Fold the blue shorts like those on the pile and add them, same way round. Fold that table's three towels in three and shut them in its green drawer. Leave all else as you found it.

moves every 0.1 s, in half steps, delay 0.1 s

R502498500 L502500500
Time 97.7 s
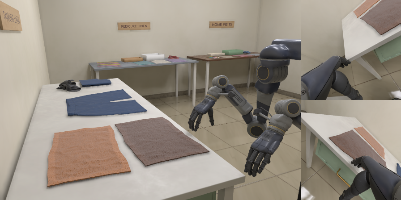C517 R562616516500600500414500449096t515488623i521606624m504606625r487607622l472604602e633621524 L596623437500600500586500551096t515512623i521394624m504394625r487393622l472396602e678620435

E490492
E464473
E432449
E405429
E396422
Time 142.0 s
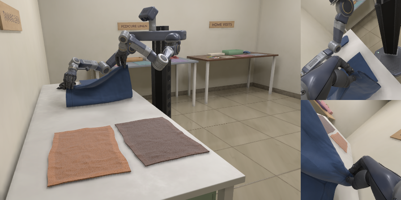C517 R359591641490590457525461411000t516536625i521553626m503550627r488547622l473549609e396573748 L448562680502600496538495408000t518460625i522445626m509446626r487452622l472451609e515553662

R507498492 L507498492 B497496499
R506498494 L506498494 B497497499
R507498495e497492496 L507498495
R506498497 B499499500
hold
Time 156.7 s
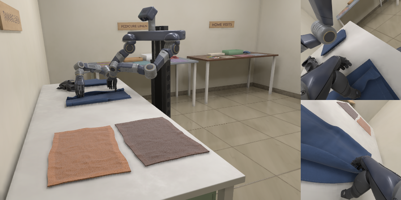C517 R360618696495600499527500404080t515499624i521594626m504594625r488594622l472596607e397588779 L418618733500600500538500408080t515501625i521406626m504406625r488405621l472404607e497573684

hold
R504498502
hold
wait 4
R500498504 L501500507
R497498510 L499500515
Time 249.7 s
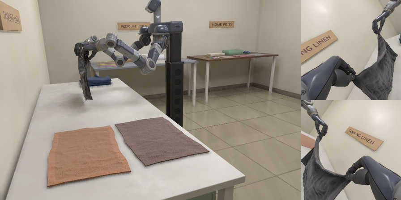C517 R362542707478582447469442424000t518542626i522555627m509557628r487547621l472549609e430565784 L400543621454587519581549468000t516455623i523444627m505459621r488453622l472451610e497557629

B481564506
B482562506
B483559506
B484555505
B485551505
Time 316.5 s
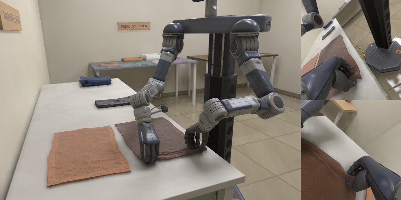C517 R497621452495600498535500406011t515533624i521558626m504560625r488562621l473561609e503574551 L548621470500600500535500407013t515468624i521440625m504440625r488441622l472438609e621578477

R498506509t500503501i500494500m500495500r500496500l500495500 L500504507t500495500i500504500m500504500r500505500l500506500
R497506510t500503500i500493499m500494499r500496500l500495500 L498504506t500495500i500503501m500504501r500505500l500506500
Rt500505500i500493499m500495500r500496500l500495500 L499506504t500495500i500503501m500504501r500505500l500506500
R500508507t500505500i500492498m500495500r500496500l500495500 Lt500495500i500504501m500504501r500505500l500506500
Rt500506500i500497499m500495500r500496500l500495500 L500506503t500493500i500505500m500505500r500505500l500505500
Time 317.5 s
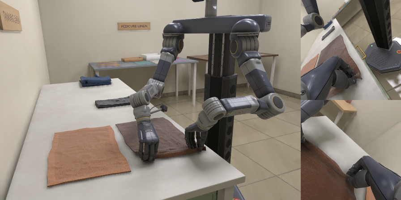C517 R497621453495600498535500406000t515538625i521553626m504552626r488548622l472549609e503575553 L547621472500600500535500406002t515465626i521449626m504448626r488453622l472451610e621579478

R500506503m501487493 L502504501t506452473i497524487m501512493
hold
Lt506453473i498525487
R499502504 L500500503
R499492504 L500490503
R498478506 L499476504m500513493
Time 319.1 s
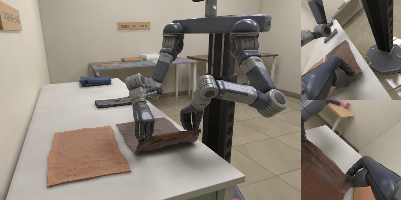C517 R492602462497600494536495407000t516540625i522554627m506553626r488547621l472549609e500578560 L543602481501600496535496406000t517462625i522447626m506449626r488453622l472451610e618573470

R481482538489500494500 L485482539492500497500
R481484541488500496500 L486484542491500496500
R482486544488500496500 L485486544491500496500
R480488543486500495500 L485488544491498496500
R480492543486500495500 L485492544490498497500
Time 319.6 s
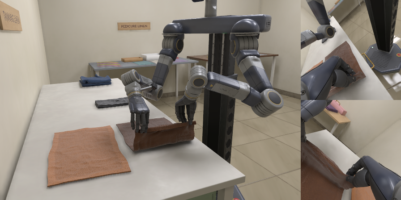C517 R488598473501599483535484408000t516540625i522554627m506553626r488547621l472549609e502584570 L539597491505599489534488407000t516462625i522447626m502449625r488453622l472451610e611572468

R480498543486500495500 L483498545490500497500
R480502543486500495500 L483504545491500496500
R480506543488500496500 L485506544491500496500
R482510544488500496500 L485510544490500497500e465494496
R483512542486500495500 L485512544490500497500e464494498
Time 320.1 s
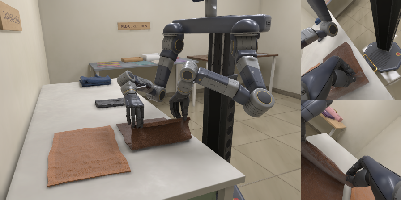C517 R483598483505596472534471410000t516540625i522554627m506553626r488547621l472549609e507589579 L534597502509598480534478409000t516462625i522447626m502449625r488453622l472451610e601570467

R481514541486500495500m499486492 L486514542490500497500e463496502
R483516540485500496500 L487516540491500496500e464498505
R482518537485500496500 L487520540491500496500e462500507
R483524535485500494500 L487526538490500497500e464500508
R483530535485502494500 L486530535490500497500
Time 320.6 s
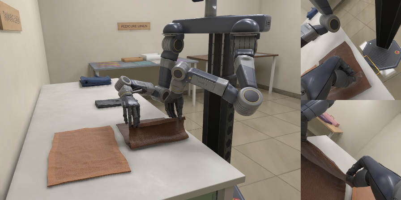C517 R479602494510591459533458415000t516540625i522554627m507553626r488547621l472549609e514593586 L530602512512595470533468411000t516462625i522447626m502449625r488453622l472451610e591570468

R485534529486502495500 L489534532490500497500
R486536525485500496500 L492536527490500497500
R490536520484500495500 L494538521488500496500
R491540516482500494500 L494542518488500496500
R492538511485500494500 L496540515491500496500
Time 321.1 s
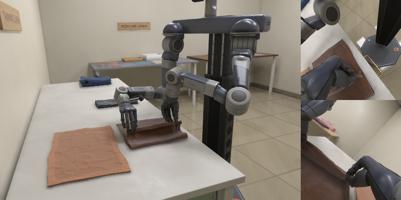C517 R476611500515584447530445422000t516540625i522554627m507553626r488547621l472549609e519594590 L527611519515591461532458415000t516462625i522447626m502449625r488453622l472451610e583571472

R494530508488502496500 L500532510492500497500
R496520505 L502520504494500498500
hold
hold
R500500500498500499500 L504502501
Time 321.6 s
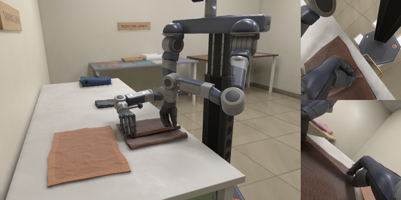C517 R475617501517579441528439426000t516540625i522554627m507553626r488547621l472549609e520594591 L526616520517588456531453417000t516462625i522447626m502449625r488453622l472451610e582571473

hold
hold
Rt504538478i497475488m498488493r499503501l500502500 Lt504458477i497523489m502509495r500497500l500498500
Rt501517491i499495497m498500497r499512501l498508501 Lt501480490i498507496m502497498r500492500l499491501
Rt499490499i499511500m498515500r499521501l499519501 Lt499508499i499488499m501486500r499476502l499479501
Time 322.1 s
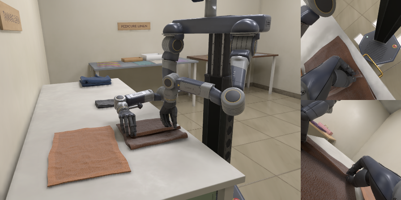C517 R475617501517579441528439426000t516541624i522555627m505554626r487550622l472552609e520594591 L526617520517588456531453417000t516462625i521447626m503448625r488451622l472448610e582571473

Rt499480500i499517499m499514499r499522500l500520500 Lt499518500i500485499m501483501r500477500l500478500
Rt499477501i499520499m499517500r501515499 Lt500520499i500481498m501482500r500482500l501485499
Rt500485501i500512499m500509500r501508499l501508499 Lt500514500i500487500r500493498l502493499
Rt500495500i500503499m500505500l501505499 Lt500504500i500494500m500495500r500498499l501497499
Rl501503500
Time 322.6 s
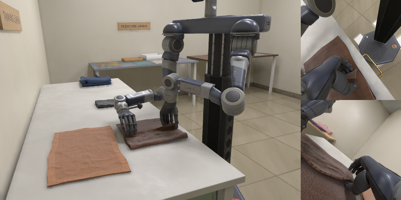C517 R475617501517579441528438426037t515522624i521574625m504573625r487573622l472573609e519594590 L526617520517588456531453417038t515480624i521427625m504427625r487427622l473426610e582571473

Ri500498500 Lt500499500i500501500
Lm500501500
Rt501498500
hold
hold
Rt501498501
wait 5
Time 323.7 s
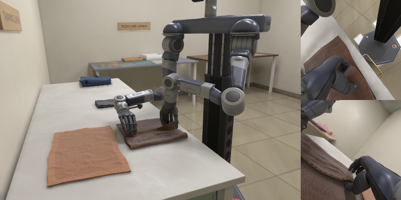C517 R475617501517579441528439426036t515522624i521572625m504573625r487573622l472575609e519594590 L526617520517588456531453417037t515479624i521427625m504428625r487427621l472425609e582571473

hold
Rt501497500
hold
hold
L503500500
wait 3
Rt501497501
R500496503502500501500 L499496504
R497488510 L497488510502500501500
R494482521503500502500 L494482521505500504500
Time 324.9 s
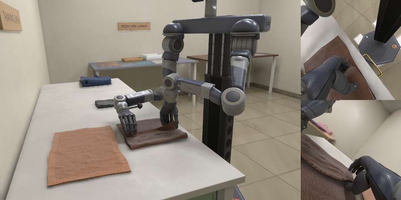C517 R475617502517579442528439426037t516521625i521572625m504573625r487573622l472575609e519594591 L526616520517588456531453417037t515479624i521427625m504428625r487427621l472425609e581571474

R489480532508500503500t500499500 L490480533506500505500
R488480539512500504500t499502499 L488480539508500503500
R487478540514500505500 L487482540509500504500
R487478540517500508500 L487482540512500504500
R487476538521500509500 L487478540515500506500
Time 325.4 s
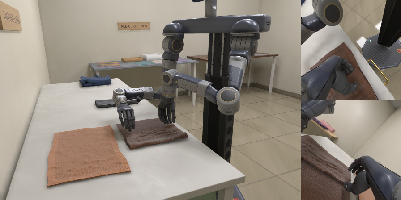C517 R471612511513585449530448420037t515521624i521572625m504573625r487573622l472575609e519594591 L522611530514592463532460414037t515479624i521427625m504428625r487427621l472425609e576571477

R487474538524500508500 L488476539517500508500
R488476536524500508500 L489476537516500505500
R489480537524500508500 L487480538516500505500e491500506
R488486539523500510500 L487488540515500506500
R488492539521498509500 L487494540515500506500
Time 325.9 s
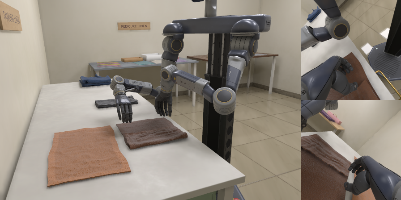C517 R467606522506595469533469411037t515521624i521572625m504573625r487573622l472575609e515593591 L518606541509597477534476409037t515479624i521427625m504428625r487427621l472425609e574572479

R487496538518498506500 L487498540514500505500
R485498539514500505500 L485500539511500506500
R487502540514500505500 L485502539511500506500
R485504539514500505500 L484506541512500504500
R485506539514500505500 L484508541512500504500
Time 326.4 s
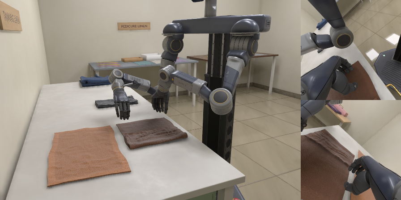C517 R462606534500599484535485408037t515521624i521572625m504573625r487573622l472575609e512593591 L513606552504599489535488407037t515479624i521427625m504428625r487427621l472425609e572574484

R485508539514500505500 L483510540511500506500
R485512539514500505500 L481514538511500506500
R488514536514500505500 L485514536509500504500
R491512528510500503500 L489514527508500503500
R495508516506498502500 L492508517
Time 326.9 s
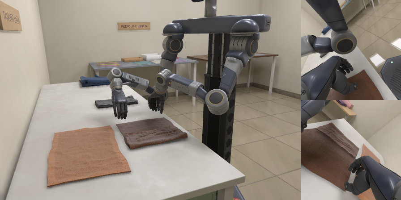C517 R458610545496600496535498406037t515521624i521572625m504573625r487573622l472575609e511592592 L508610563501600498535498406037t515479624i521427625m504428625r487427621l472425609e570576489

L500502507
R502500501502500501500
R503498500
hold
hold
